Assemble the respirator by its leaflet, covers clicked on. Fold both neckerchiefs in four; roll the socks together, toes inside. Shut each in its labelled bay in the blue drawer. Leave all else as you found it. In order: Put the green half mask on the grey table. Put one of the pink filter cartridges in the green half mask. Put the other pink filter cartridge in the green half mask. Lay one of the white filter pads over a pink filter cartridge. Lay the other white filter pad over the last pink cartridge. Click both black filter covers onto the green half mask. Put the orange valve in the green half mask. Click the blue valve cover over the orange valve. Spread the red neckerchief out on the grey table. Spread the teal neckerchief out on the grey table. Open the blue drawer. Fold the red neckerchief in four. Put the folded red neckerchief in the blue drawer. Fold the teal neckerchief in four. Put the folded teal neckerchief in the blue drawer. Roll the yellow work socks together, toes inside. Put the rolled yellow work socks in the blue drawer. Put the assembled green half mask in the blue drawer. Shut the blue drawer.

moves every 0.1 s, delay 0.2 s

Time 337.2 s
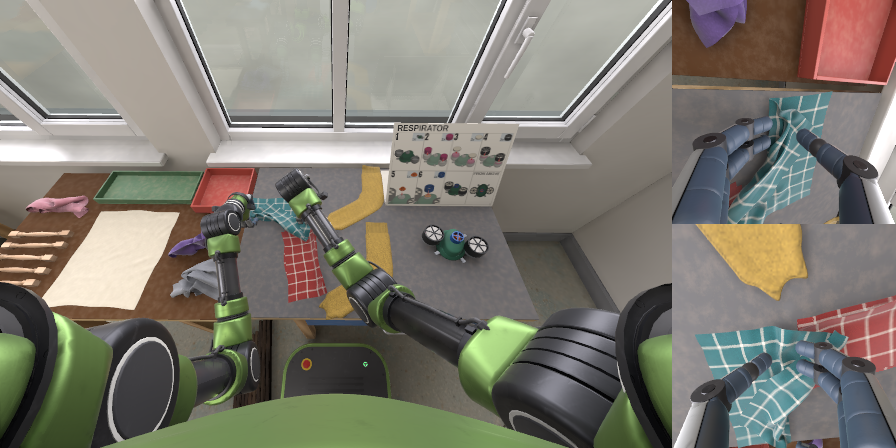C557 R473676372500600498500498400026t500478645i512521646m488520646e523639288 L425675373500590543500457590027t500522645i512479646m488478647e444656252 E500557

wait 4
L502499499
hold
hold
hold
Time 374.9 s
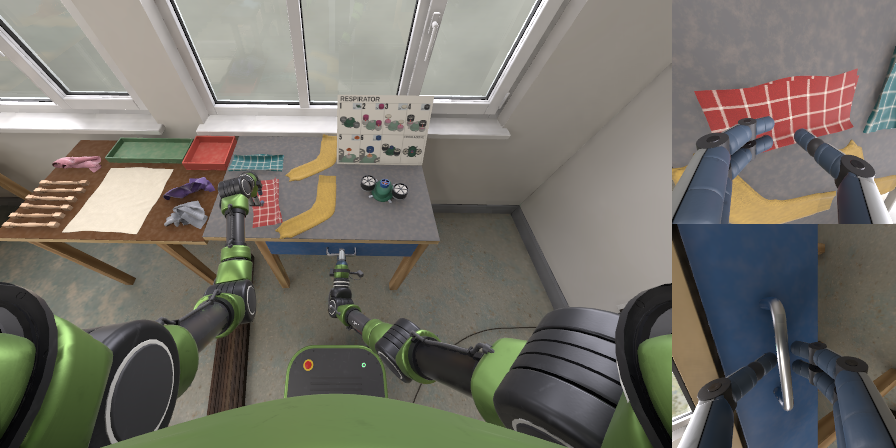C557 R505732361502547588499588453010t500486645i512514647m488513647e538653263 L421690404500596528501472596022t500520645i512481647m488481647e437646287 E500557

Rt500505500i500495500m500495500
Rt500501500i500495500m500495500
Rt500499500i500495500m500495500
Rt500506497i500497498m500497498
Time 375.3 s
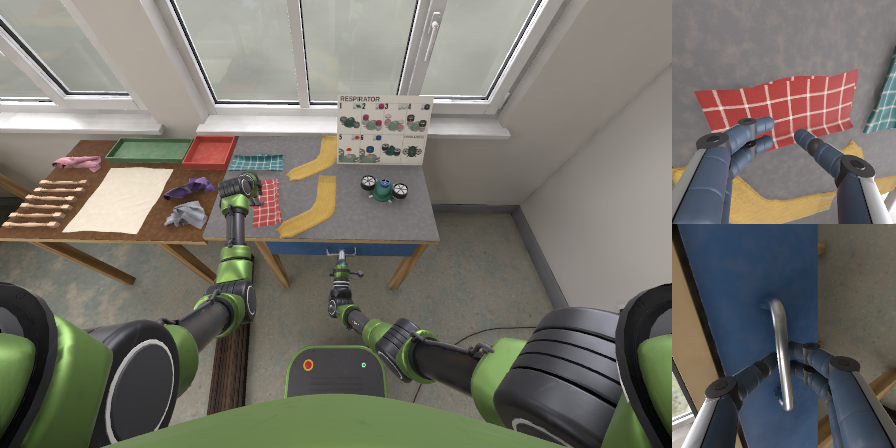C557 R505732361502547588499588453002t500490646i512509647m488509647e538653263 L421690404500596528501472596022t500520645i512481647m488481647e437646287 E500557

R500499499t500516492i500491495m500491495
Rt500525486i500485491m500485491
Rt500524486i500483491m500483491
Rt500518489
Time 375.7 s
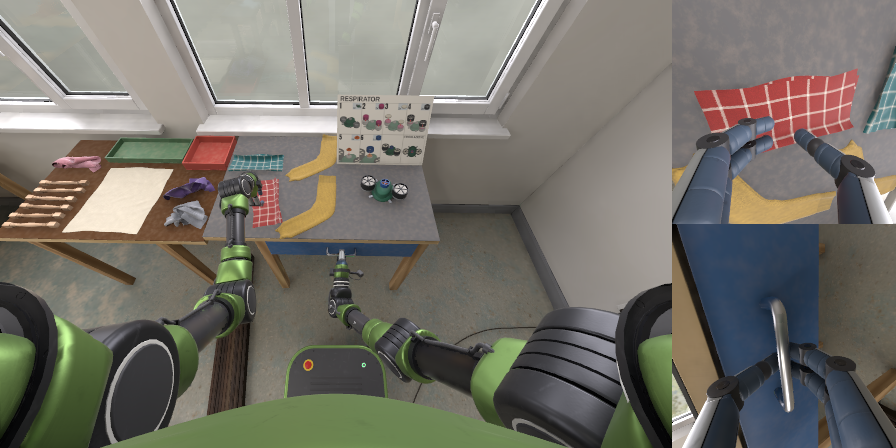C557 R505732361502547588499588453000t500497642i512504645m488504645e538652264 L421690404500596528501472596022t500520645i512481647m488481647e437646287 E500557

hold
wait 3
R500499495
R500499490
R500499483
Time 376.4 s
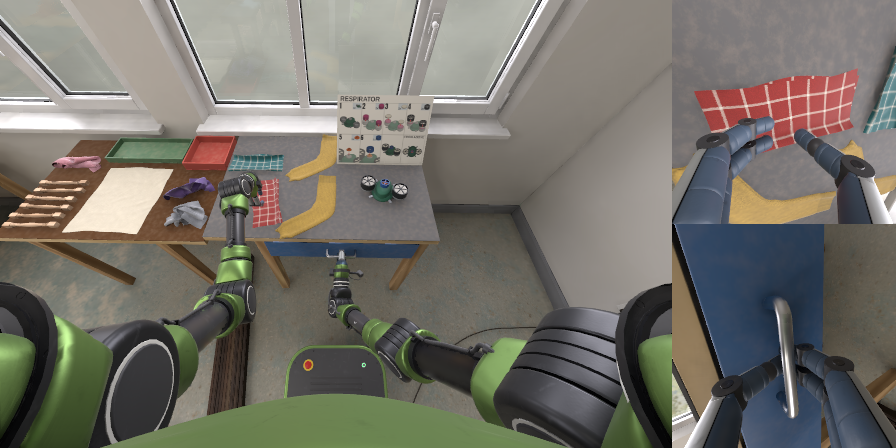C557 R505732361502547588499588453000t500499641i512503644m488503644e538653263 L421690404500596528501472596022t500520645i512481647m488481647e437646287 E500557

R500499476
R500499471
R500499468
R500499467
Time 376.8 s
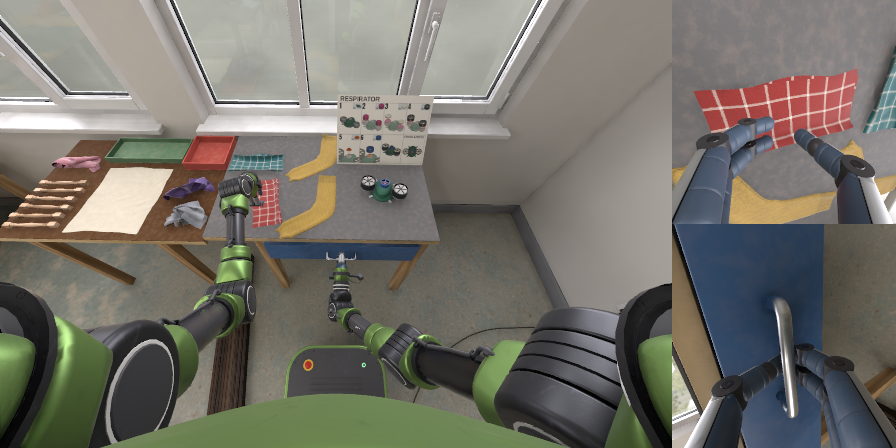C557 R505732355502547588499588453000t500499641i512503644m488503644e542654258 L421690404500596528501472596022t500520645i512481647m488481647e437646286 E500557

R500499467
R500499467
R500499467
R500499467
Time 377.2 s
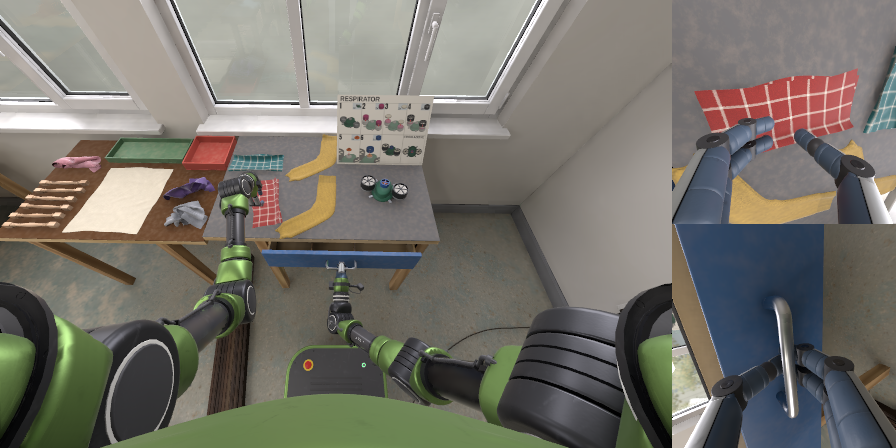C557 R505732345502547588499588453000t500499641i512503644m488503644e547655251 L421690404500596528501472596022t500520645i512481647m488481647e437646287 E500557

R500499466
R500499467
R499499467
R499499467
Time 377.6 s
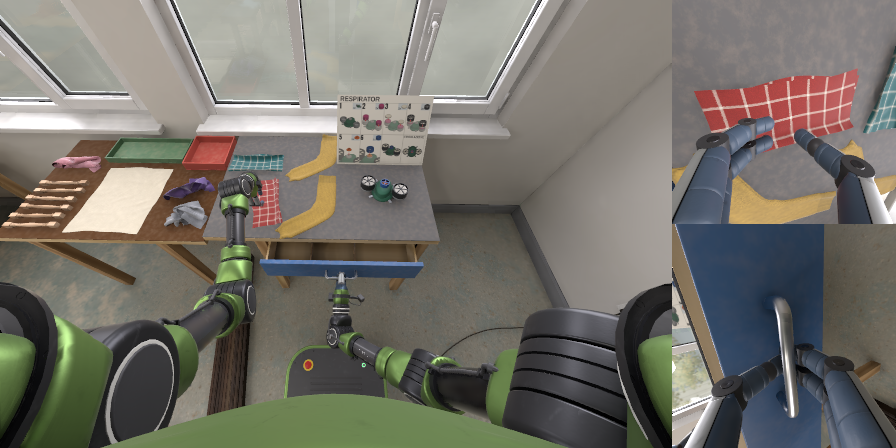C557 R504732333502547588499588453000t500499641i512503644m488503644e552656246 L421690404500596528501472596022t500520645i512481647m488481647e437646287 E500557

R499499467
R500499467
R500499467
R499499467
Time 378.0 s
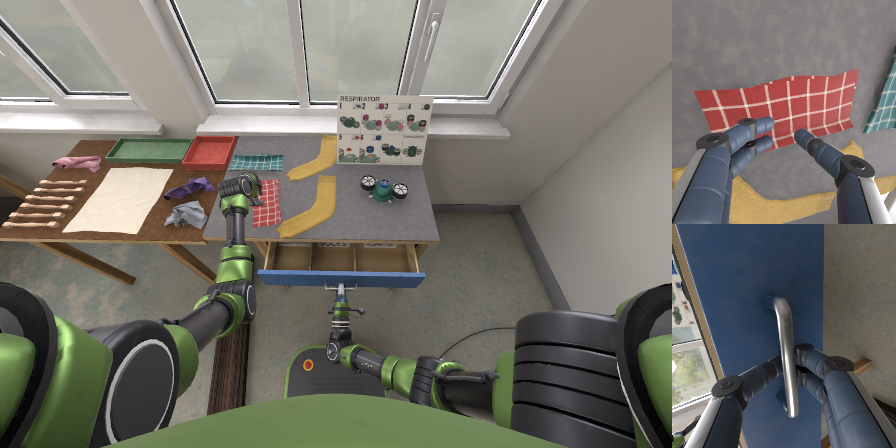C557 R504732324502547588499588453000t500499641i512503644m488503644e556656244 L421690404500596528501472596022t500520645i512481647m488481647e437646287 E500557

R499499467
R499499468
R499499468
R499499468
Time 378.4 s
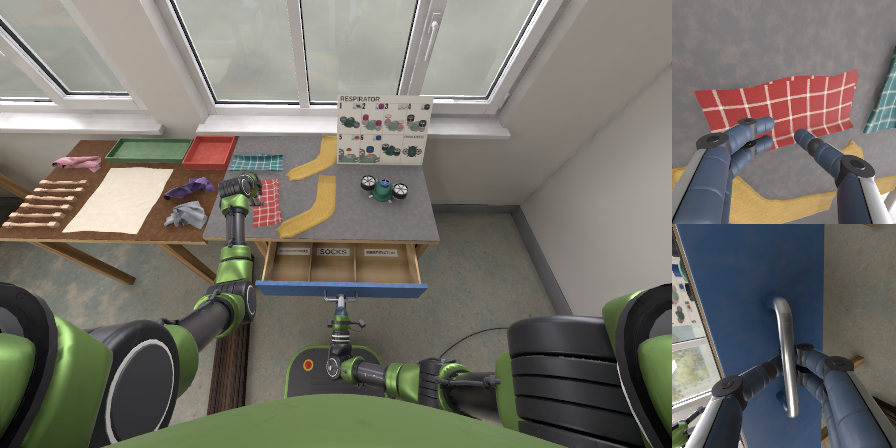C557 R504732313502547588499588453000t500499641i512503644m488503644e558656244 L421690404500596528501472596022t500520645i512481647m488481647e437646287 E500557

R499499467
R499499468
R499499471
R499499475
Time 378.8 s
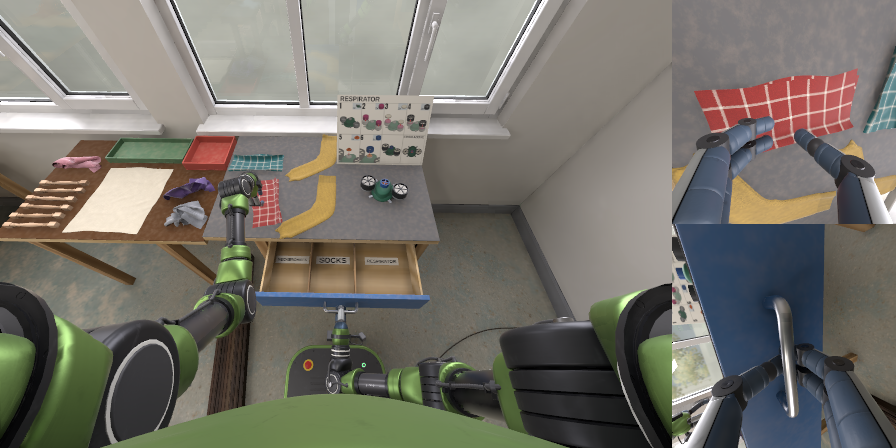C557 R504732302502547588499588453000t500499641i512503644m488503644e559656245 L421690404500596528501472596022t500520645i512481647m488481647e437646287 E500557

R500499480
R500499486
hold
hold
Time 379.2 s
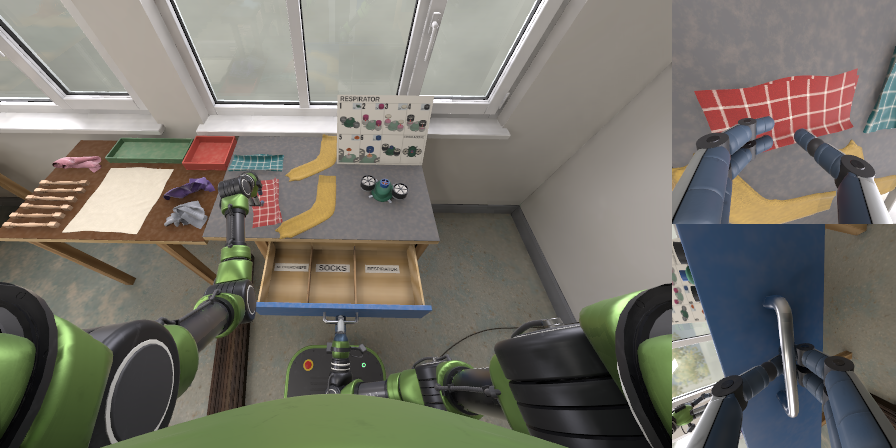C557 R504732295502547588499588453000t500499641i512503644m488503644e558656245 L421690404500596528501472596022t500520645i512481647m488481647e437646287 E500557

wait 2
Rt500505498i500495498m500495498
Rt500494503i500504502m500504502
Rt500485504i500512502m500512502
Rt500477503i500520502m500520502
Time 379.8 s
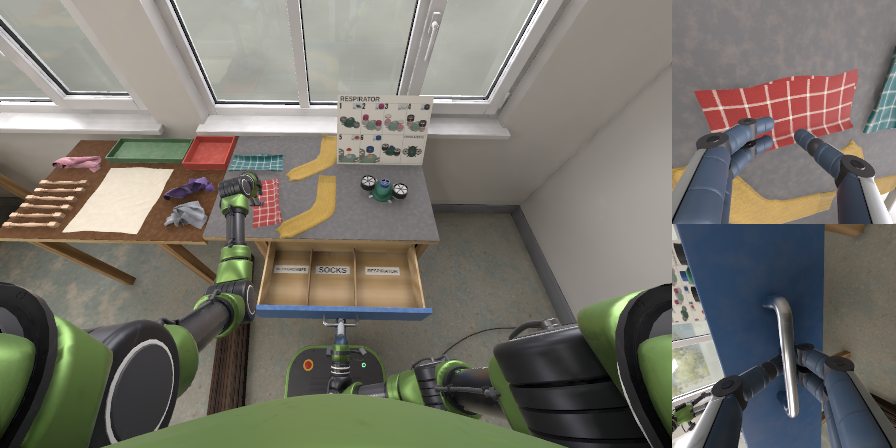C557 R503732294502547588499588453000t500498642i512504645m488504645e558656245 L421690404500596528501472596022t500520645i512481647m488481647e437645287 E500557

Rt500480502i500518501m500518501
hold
Rt500491501
Rt500492501
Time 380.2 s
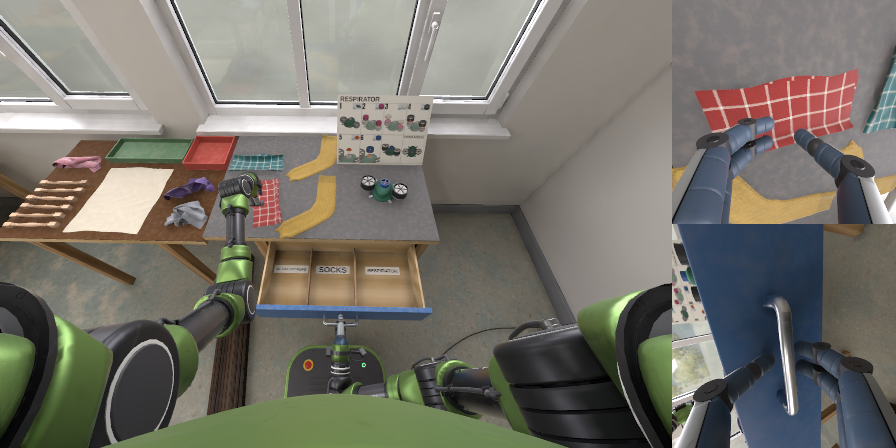C558 R502734292502547588499588453027t500479645i512523647m488523647e557658244 L420692404500596528501472596022t500520645i512481647m488481647e435648286 E500557

Rt500492501
Rt500493501
Rt500493501
hold
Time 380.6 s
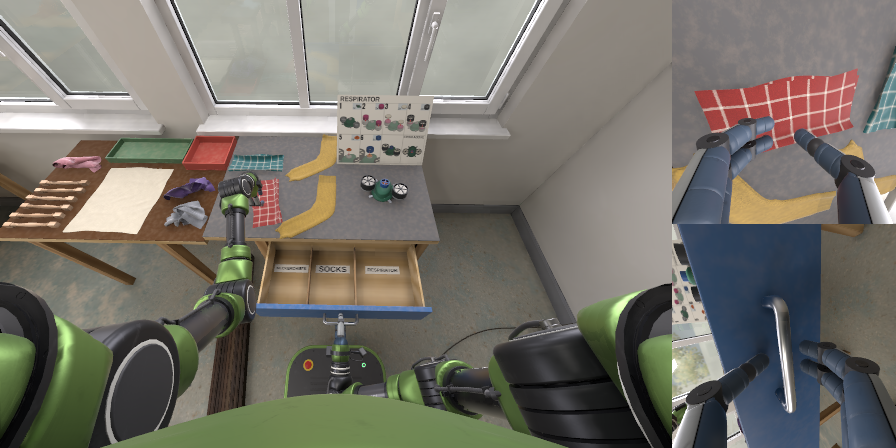C558 R502734292502547588499588453034t500474645i512525647m488525647e557658244 L420692404500596528501472596022t500520645i512481647m488481647e435648286 E500557

R500499499498500500500
R500497496494500500500
R500495493489500500500
R501492492484500500500t500498501
R501488492481500500500t500503500
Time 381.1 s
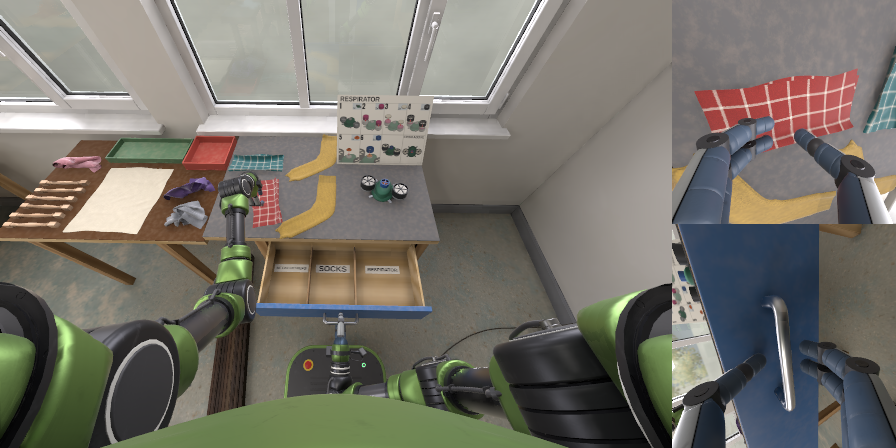C558 R502734292502550586499586450038t500470646i512525647m488525647e560658245 L420692404500596528501472596022t500520645i512481647m488481647e435648286 E500557

R501483492479500500500t500504500
R499474494478500501500t500504499
R497465497477500501500
R497465499481500501500
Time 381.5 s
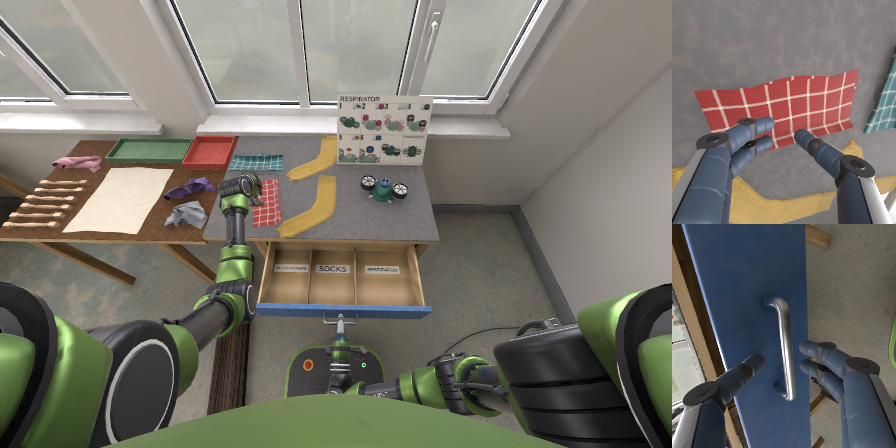C558 R502730289502569573499573431036t500472646i512525647m488525647e573656247 L420692404500596528501472596022t500520645i512481647m488481647e435648286 E500557

R498476500
hold
R500496499499500500500
R500499499
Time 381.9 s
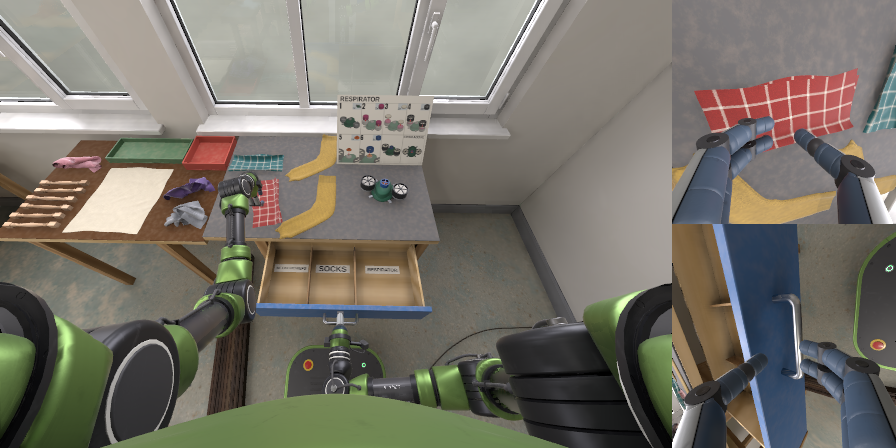C558 R502721288502582557498557418034t500473645i512525647m488525647e581654245 L420692404500596528501472596022t500520645i512481647m488481647e435648286 E500557

hold
R499498500 Lt500504500i500496500m500496500
R495489503498499500500 L500497498499500500500t500506500i500494500m500494500
R490478506495498500500 L499494496t500506500
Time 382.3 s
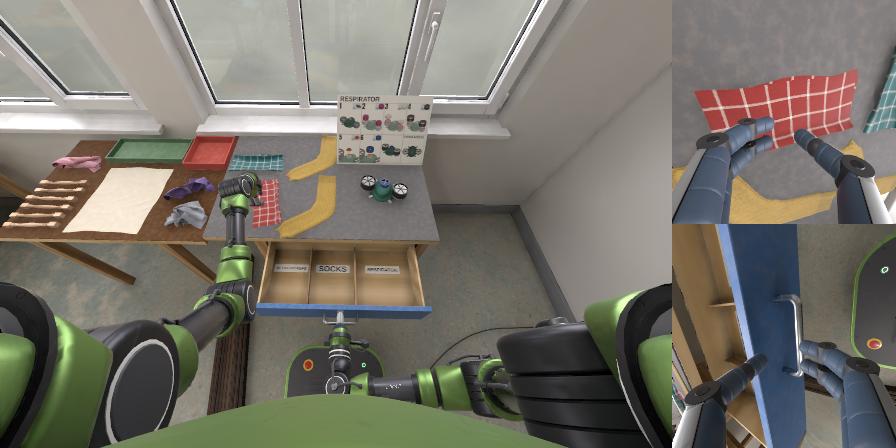C558 R501720288502582557498557418034t500473645i512525647m488525647e581654245 L420692404500596528501472596023t500521645i512480647m488480647e435648286 E500557

R485464511492498501500 L498491494498500500500
R481455514490497501500 L498489493497500500500
R477449519488497501500 L498487492496500500500
R474448525488496500500 L498486492496500500500
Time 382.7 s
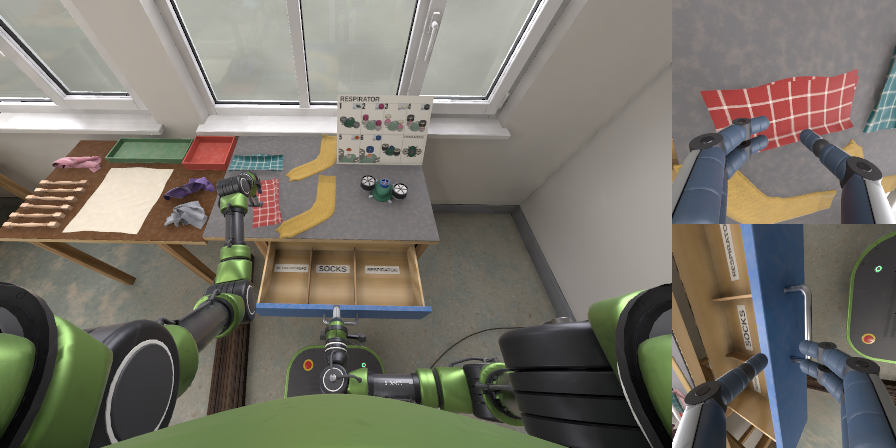C558 R497710291501587550500550413034t500473645i512525647m488525647e581654242 L420690402500597526501474597034t500526645i512475647m488475647e435648286 E500557

R471452533489496500500 L497487492496501500500
R470459540490495499500 L497487492496501500500
R470467546491495499500 L497487492496501500500
R470474551493494499500 L498486491496500500500
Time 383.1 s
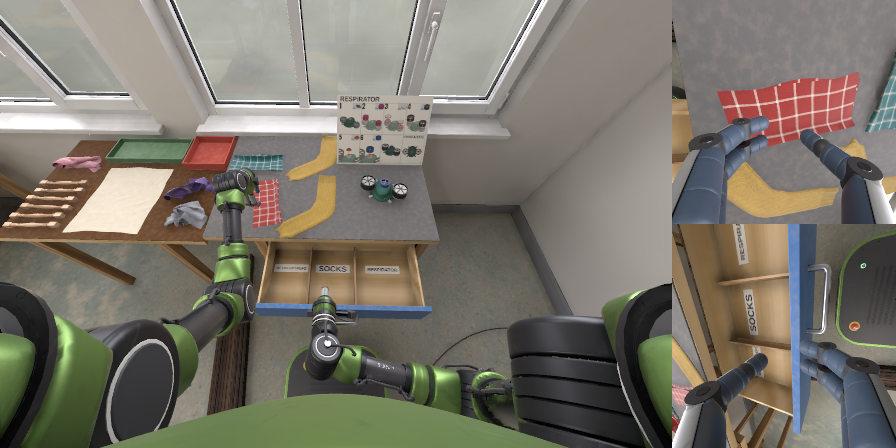C558 R487694301499593537504537407034t500474645i512525647m488525647e571657238 L418686400500598521501479598034t500526645i512475647m488475647e435648287 E500557

R470479554494494499500 L498486491496500500500
R470481555494494499500 L498486491496500500500
R470481555494495499500 L498486492496500500500
R470481555494495499500 L498486492496500500500
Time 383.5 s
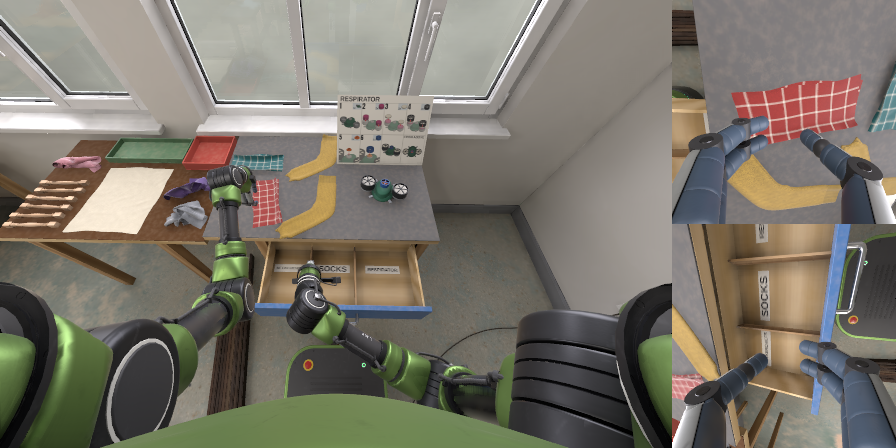C558 R477687319498596528511528405034t500474645i512525647m488525647e552658244 L418681397500599517501483599034t500526645i512475647m488475647e434647287 E500557

R470481555495495500500 L498485492496501501500
R470482555494494500500 L498486491496501501500
R470482555494494499500 L498486491496500500500
R470481555494495499500 L498486491496500500500
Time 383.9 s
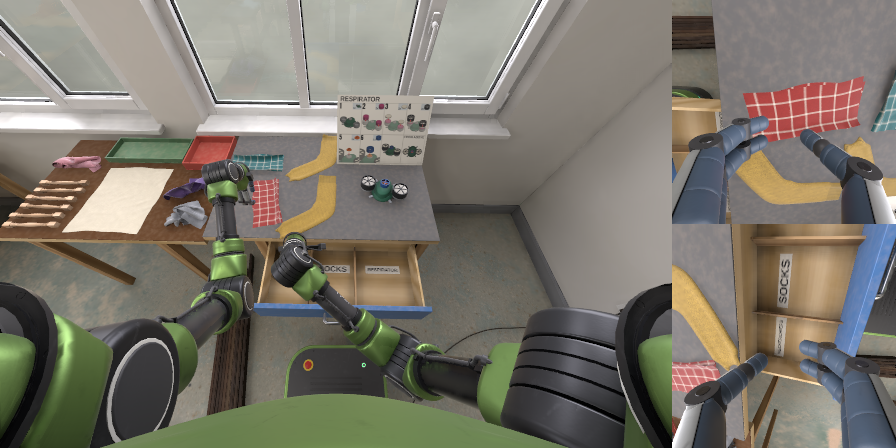C557 R468679339498598520517520404034t500474645i512525647m488525647e537653259 L418675395500599512502488599034t500526645i512475647m488475647e435644289 E500557

R471481555494495499500 L498486491496500500500
R471481555494495500500 L498486492496500500500
R471481555494494500500 L499486492496500500500
R471481555495494500500 L499486492496501500500
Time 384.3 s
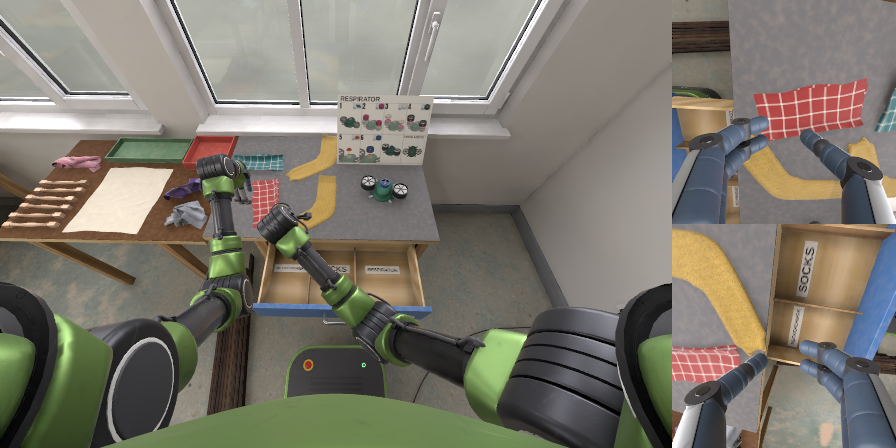C557 R457673358499599512523512404034t500474645i512525647m488525647e522644276 L417670392500600508502492600034t500526645i512475647m488475647e435644290 E500557

R470481555495495499500 L499486491496501500500
R470482554494495499500 L498486491496501500500
R472483550495495499500 L498487492496500500500
R476485544495496500500 L499488493496500500500
